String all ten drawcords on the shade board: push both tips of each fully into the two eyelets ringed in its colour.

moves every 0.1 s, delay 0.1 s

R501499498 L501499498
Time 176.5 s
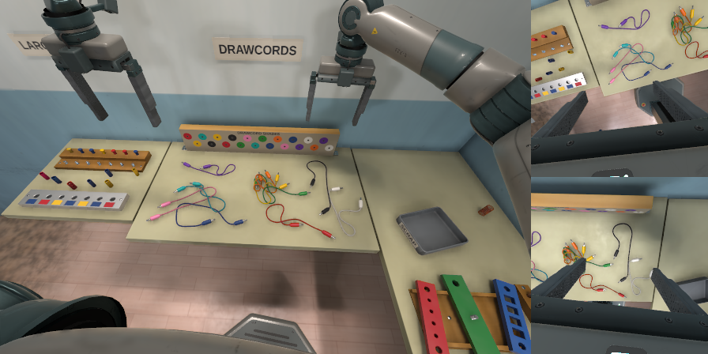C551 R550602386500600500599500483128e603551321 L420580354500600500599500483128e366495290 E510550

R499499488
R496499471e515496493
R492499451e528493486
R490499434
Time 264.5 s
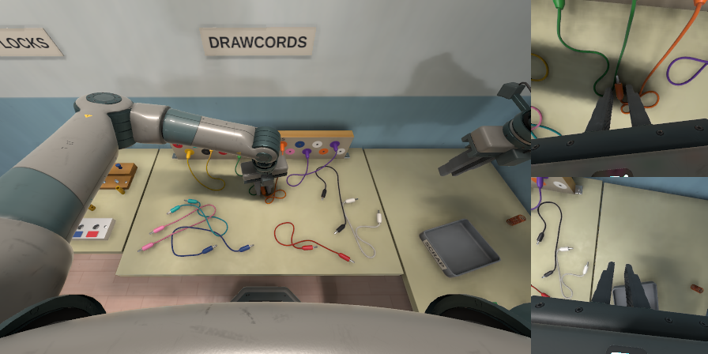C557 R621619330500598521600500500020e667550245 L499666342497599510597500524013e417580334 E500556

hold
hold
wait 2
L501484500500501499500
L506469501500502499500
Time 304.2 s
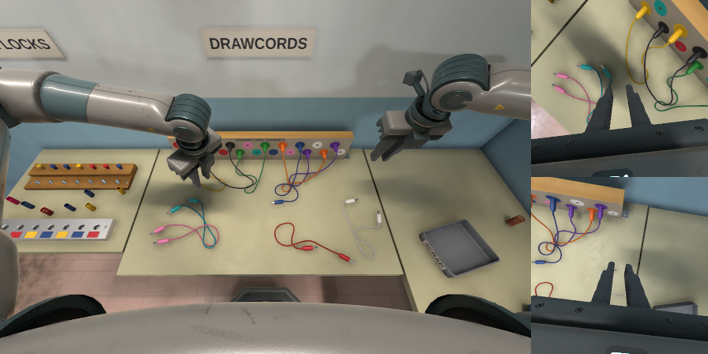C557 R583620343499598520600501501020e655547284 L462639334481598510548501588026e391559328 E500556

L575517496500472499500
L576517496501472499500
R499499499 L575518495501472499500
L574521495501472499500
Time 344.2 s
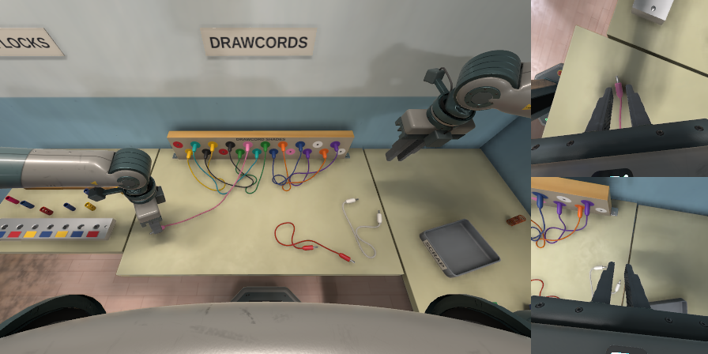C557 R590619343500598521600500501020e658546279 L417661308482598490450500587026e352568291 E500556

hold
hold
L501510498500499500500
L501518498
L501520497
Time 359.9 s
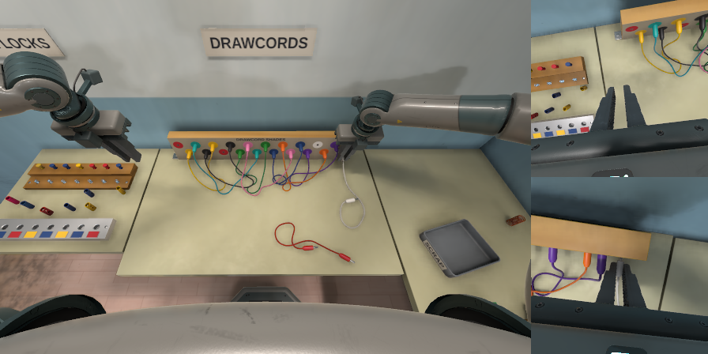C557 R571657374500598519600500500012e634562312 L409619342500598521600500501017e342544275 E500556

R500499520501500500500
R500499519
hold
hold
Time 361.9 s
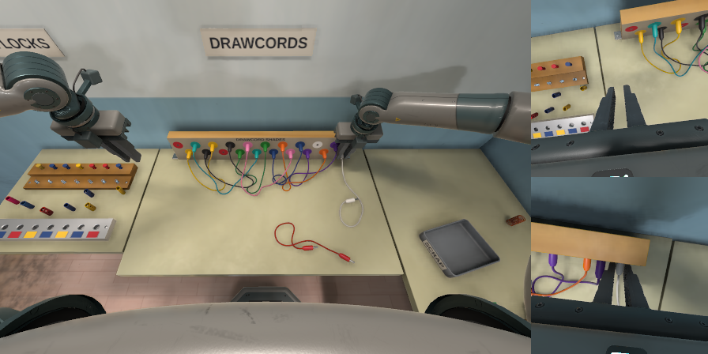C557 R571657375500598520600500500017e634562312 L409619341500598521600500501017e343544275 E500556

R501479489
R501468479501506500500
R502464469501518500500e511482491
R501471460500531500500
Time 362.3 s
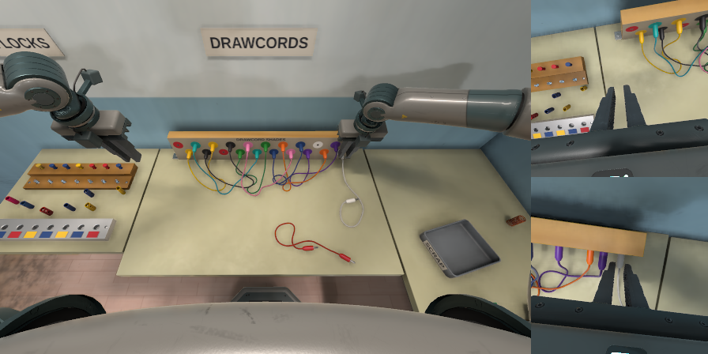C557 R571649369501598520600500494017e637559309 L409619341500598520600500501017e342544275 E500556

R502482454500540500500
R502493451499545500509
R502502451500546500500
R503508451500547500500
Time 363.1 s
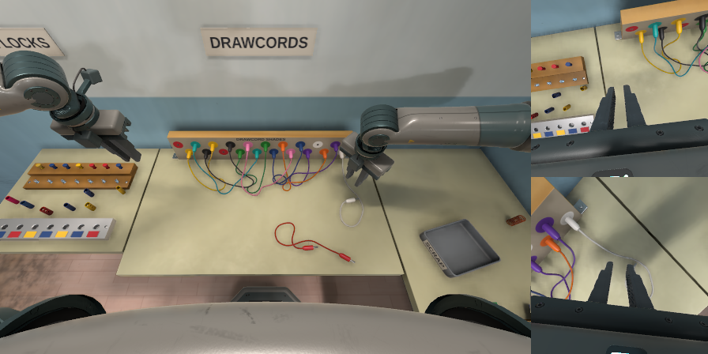C557 R572650340518598510548500412026e639564307 L409619342500598520600500501017e343544275 E500556

R501533475499528500500
R501529486500515500500
R500518493
hold
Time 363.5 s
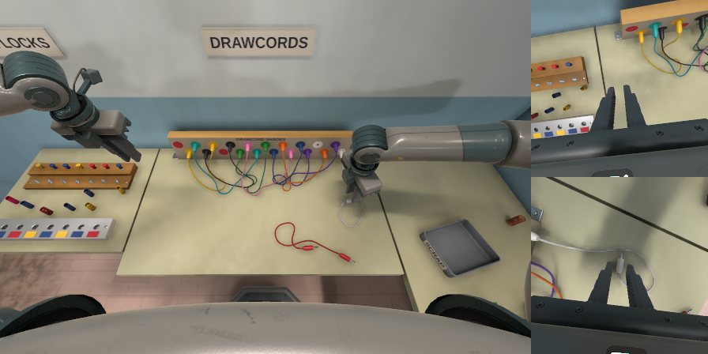C557 R573660333520598505525500403026e637571307 L409619342500598520600500501017e343544275 E500556

hold
R501500499500500500500
hold
R501499499
hold
R500504499
R501514500500501500500
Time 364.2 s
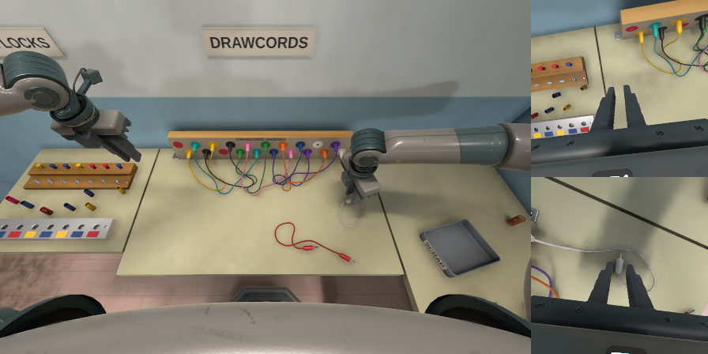C557 R573661333520598505525500403026e638571307 L409619342500598520600500501017e343544275 E500556

R501520499
R501517500
R501509500
hold
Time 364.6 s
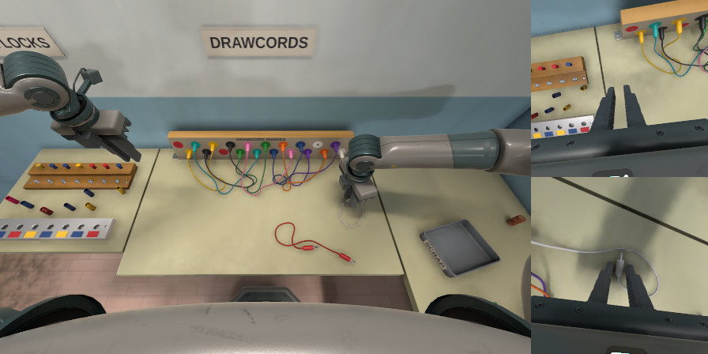C557 R573666333520598504524499403026e637574307 L409619342500598520600500501017e343544275 E500556

R500500499501500500474
hold
hold
R501499499500500500500
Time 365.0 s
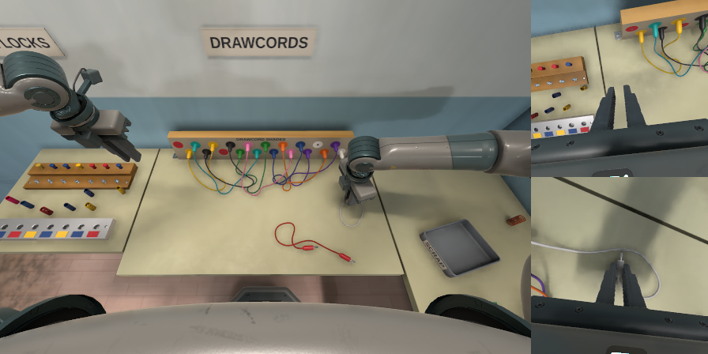C557 R573666334520598505524500403012e637575307 L409619342500598520600500501017e343544275 E500556

R500491500500497500500
R498477502500493500500e501484504
R494463506500483500500
R488455512500471500500
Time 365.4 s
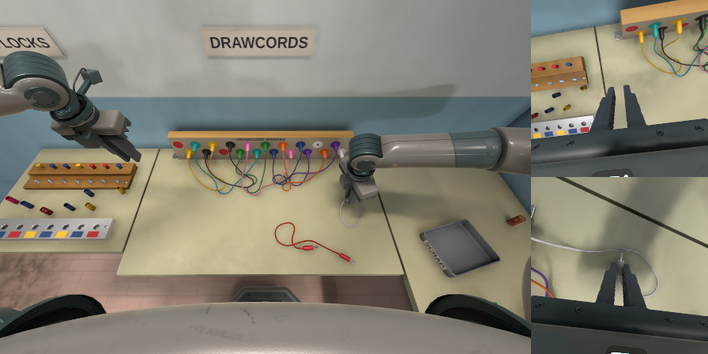C557 R572661334520598507531500405012e637571307 L409619342500598520600500501017e342544275 E500556

R481456519499461500500
R475461526499455500500
R470469532500453500500
R466476536500453500500e481480520
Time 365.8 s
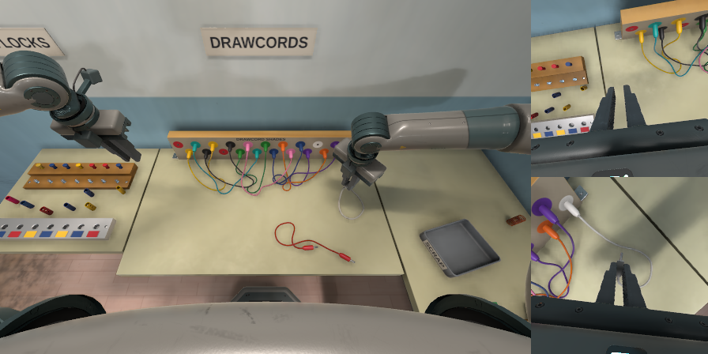C557 R564647344514598515575500434012e635562311 L409619342500598520600500501017e343544275 E500556

R464482538501453500500e480482520
R464485539501453500500e480482519
R467492542501456500500
R472500545500461500500
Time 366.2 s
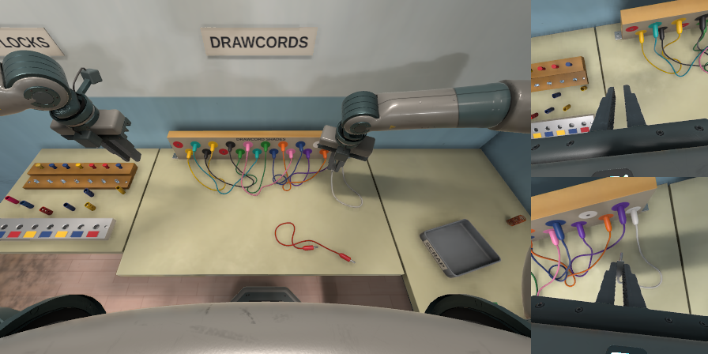C557 R553643355506598520597500475012e628556318 L409619342500598520600500501017e343544275 E500556

R480508544500471500500
R489513537501483501500
R495512526
hold
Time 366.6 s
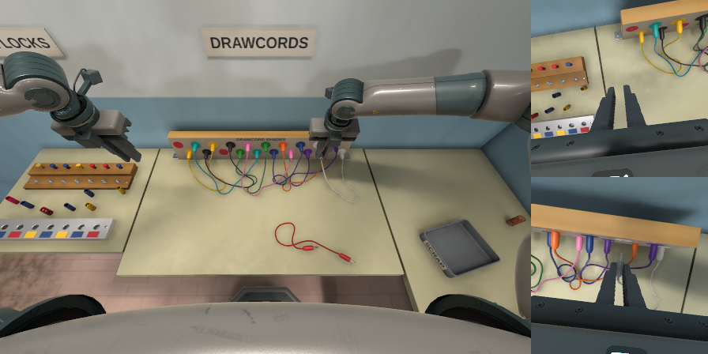C557 R548646368500598520600500500012e623557321 L409619341500598520600500501017e343544275 E500556

R500502505
R501500500
hold
hold
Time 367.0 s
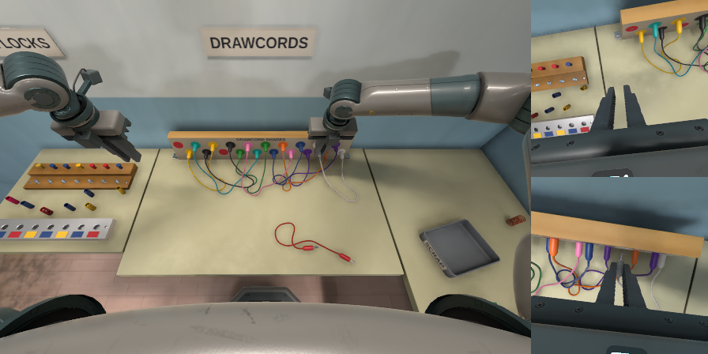C557 R547647370500598521600500500012e623558322 L409619341500598520600500501017e343544275 E500556

R501500503499500500500
R501499506
R500499509
R501499511
R501499513
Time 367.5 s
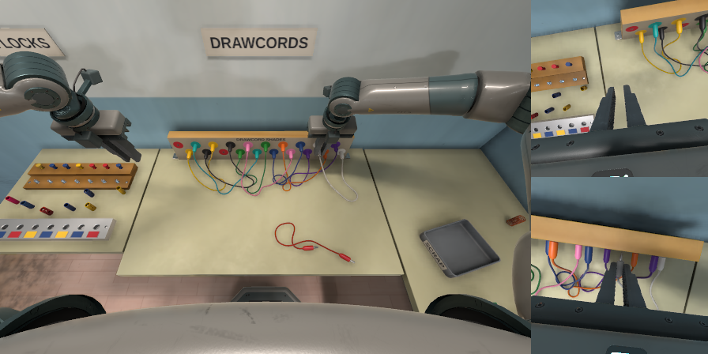C557 R547647372500598520600500500012e621558323 L409619341500598520600500501017e343544275 E500556

R500499517
R500499519
R500499520
R500499519
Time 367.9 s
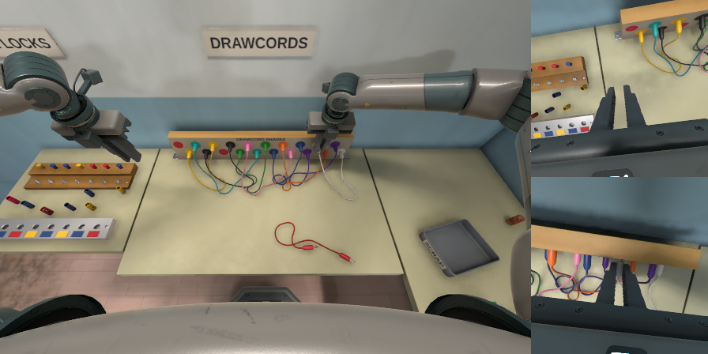C556 R548647376500598518600500500012e619558325 L409619342500598521600500501017e343544276 E500556

hold
hold
hold
hold
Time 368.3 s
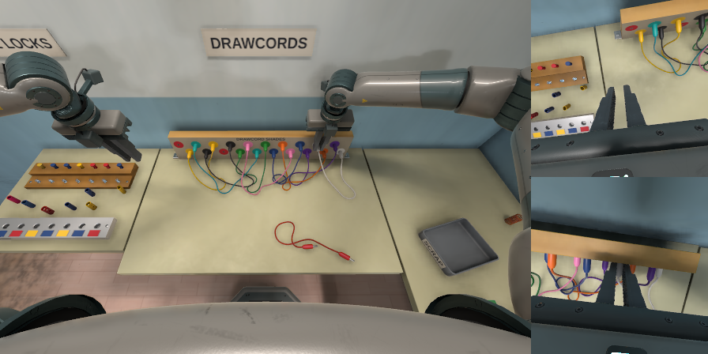C556 R548647378500599517600500500012e618558326 L409619343500598521600500501017e343544277 E500556

R500499507
R500499501
R500499498
R500499496
R499498496
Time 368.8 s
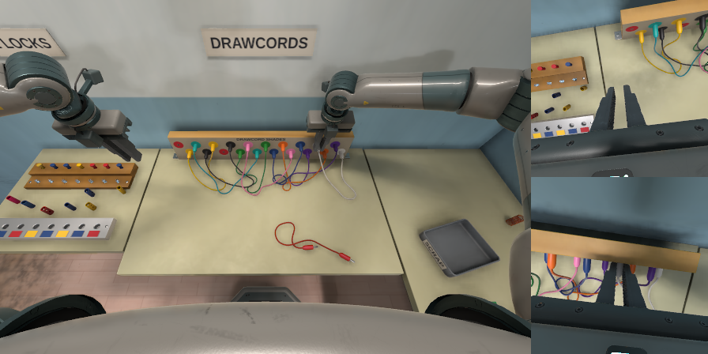C557 R548647376500598519600500500012e620558324 L409619342500598520600500501017e343544275 E500556

R499498496
hold
R499498496500499500500
hold
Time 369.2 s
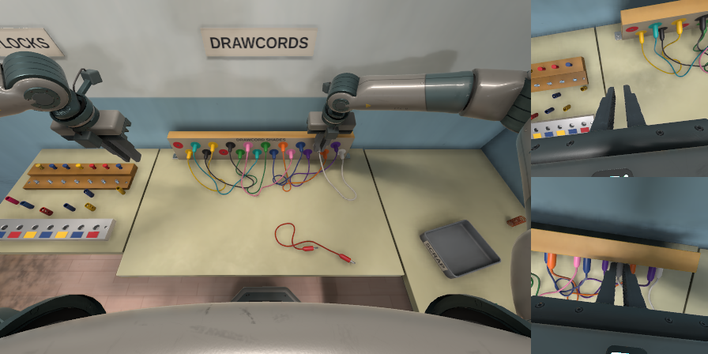C557 R548647375500598520600500500012e620558323 L409619341500598520600500501017e342544274 E500556

hold
hold
R499498495500500500510
R500498495500500500508
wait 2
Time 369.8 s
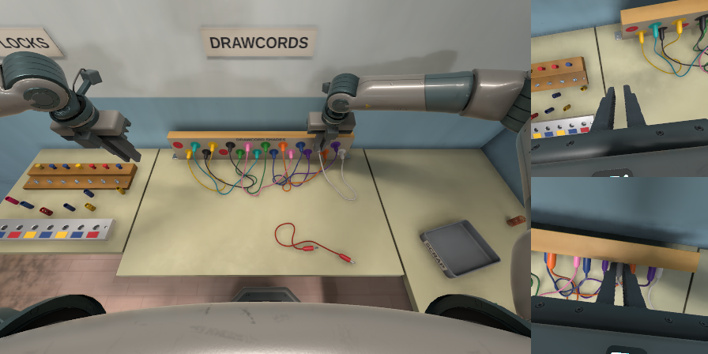C557 R548647375500598521600500500019e620558323 L409619341500598520600500501017e342544274 E500556

hold
hold
R501493495 L509501497500502500503
R500482487 L523505492500507500500
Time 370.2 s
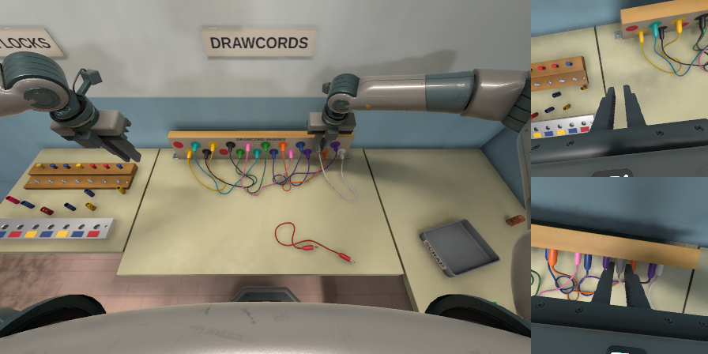C557 R548646374500598520600500500020e621558323 L410619341501598520600499500020e343544275 E500556

R507473474 L541509484500513500500e511498524
R518472459 L557513476500519500500e519498536
R534474454e540484468 L566515472500522500500e524499544
R549476456e547484459 L571516471500524500500e530502551
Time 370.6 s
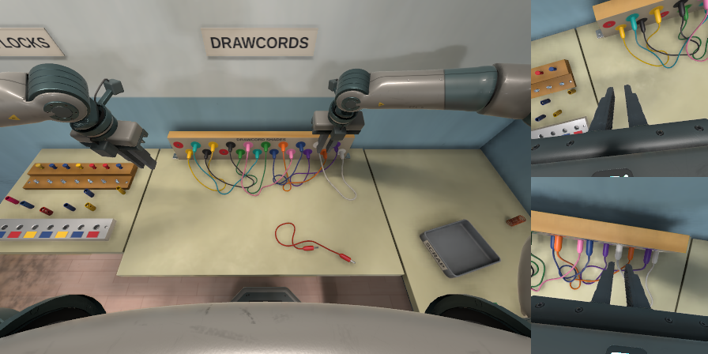C557 R552638364500598521600500501020e629553317 L425623335504598520598500483020e348543284 E500556

R559474464e552483450 L572516471500525500500e535503555
R564474469e551485445 L573518473500525500500e543506560
R566473471 L573518476500525499500e548509560
R566472473 L573519479500525499500e555512560
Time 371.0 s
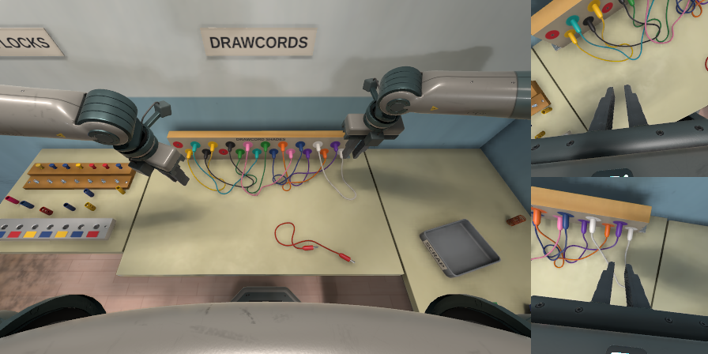C557 R571630353500598521600500501020e645548300 L448629327509598519590500456020e360545304 E500556

R563473473 L573519478500525499500e561514558
R558475475 L573518474500525499500
R549479479e527497448 L572517469500524500500
R539483484 L571516466500524499500
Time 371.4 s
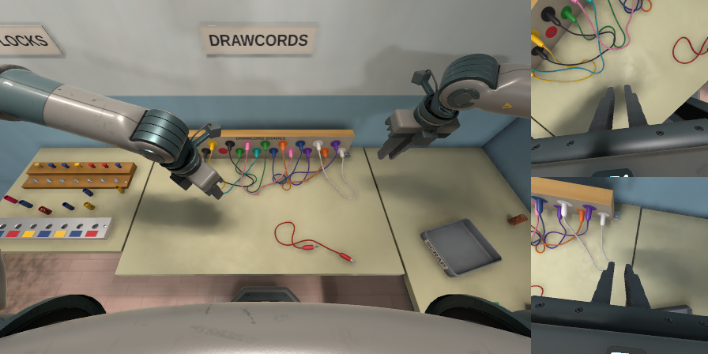C557 R591620345500598521600500501020e658545279 L472634319514598515574500432020e382548323 E500556

R525488489 L569516464500524499500
R513493494 L568516464500525499500
L567516465500525499500
L568516468500525499500
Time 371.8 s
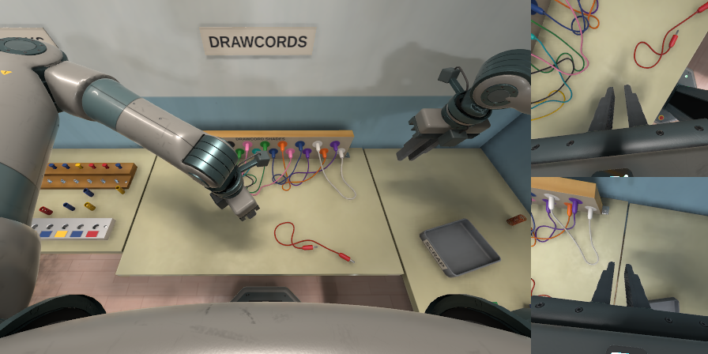C557 R598618343500598521600500501020e661546272 L495640308517598511552500415020e408556336 E500556

L569517469500525499500e581515516
L569518470500525499500
L566523471500524500500
L561529473500523500500
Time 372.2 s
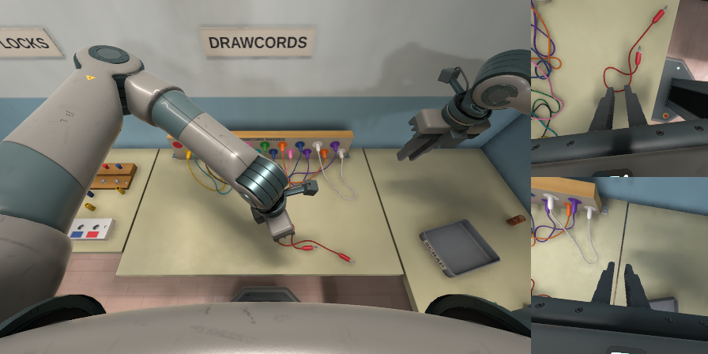C557 R598619343500598520600500500020e660546272 L518647298520598505526500403020e436562340 E500556

L548534479500519499500
L532535486500513499500
L516529493
L505518496
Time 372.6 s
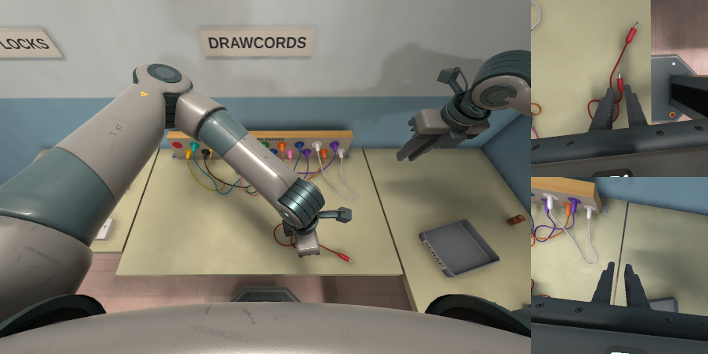C557 R597619343500598520600500500020e660546273 L531659293520598501509500400020e450570339 E500556

L501507498500501499500
hold
hold
hold
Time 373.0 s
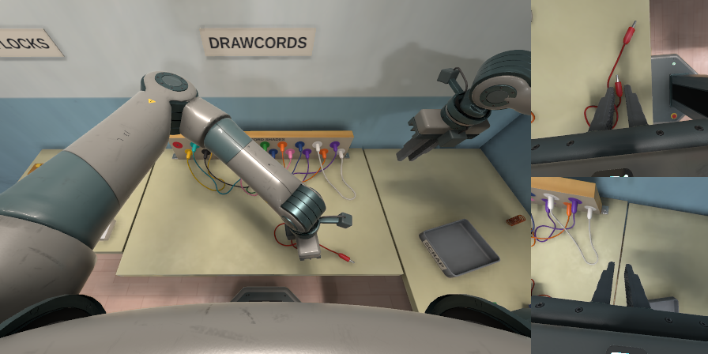C557 R597619343500598520600500501020e660546273 L532661293521598501508500400020e451571338 E500556

hold
hold
R498499499 L498499500
R497498499
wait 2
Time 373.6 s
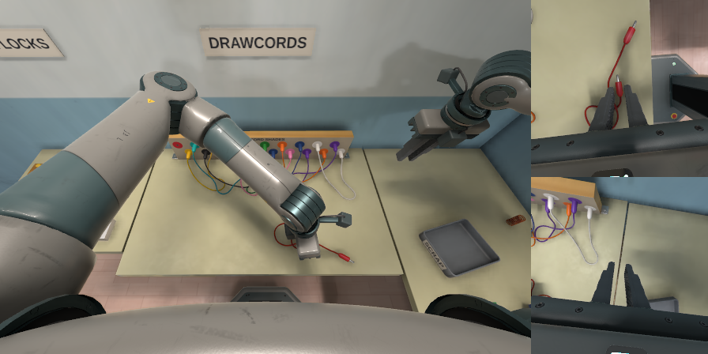C557 R597619343500598520600500500020e660546273 L531661293521598501508500400020e450571338 E500556

hold
hold
L501503499
L502507498
L502512498
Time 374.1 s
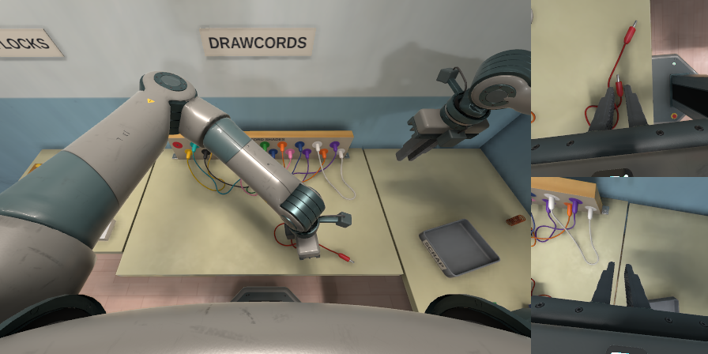C557 R597619343500598520600500500020e660546273 L532661293521598501508500400020e451572338 E500556

L501515499
L500514499
L499510499
hold
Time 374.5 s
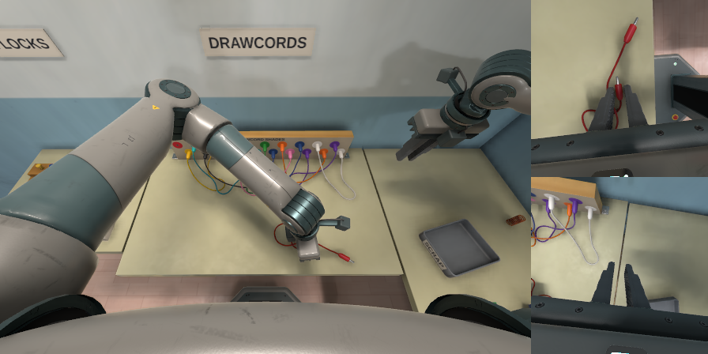C557 R597619343500598520600500500020e660546273 L532666293521598501508499400020e451575337 E500556

hold
L499500499500500500480
hold
hold
